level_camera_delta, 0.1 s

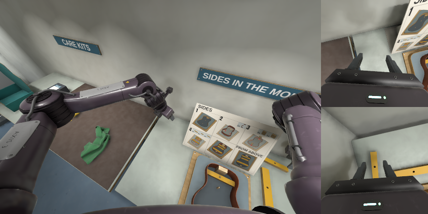R 693 652 201, 22 96 -14, -55 0 -84, 50. L 38 510 412, 31 90 31, 71 0 -71, 70. Base. Camera 1563, 0 73 68, 100 0 0

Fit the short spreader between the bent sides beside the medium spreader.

R502509500 L500500500 B500500500
